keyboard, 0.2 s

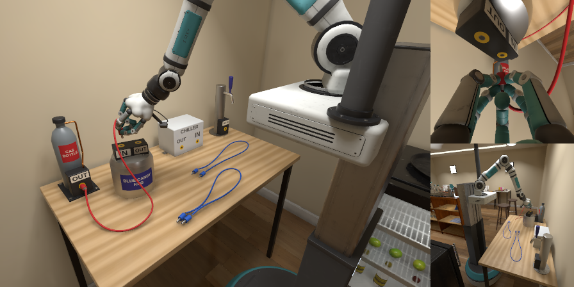R -317 334 767, -71 70 2, -58 -57 -57, 18, tips 0 -19 145, 19 -6 147, 7 8 144, 12 -17 93, -10 -3 144. Base. Camera 606, 2 45 89, 100 -5 0

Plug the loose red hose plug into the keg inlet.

> x14
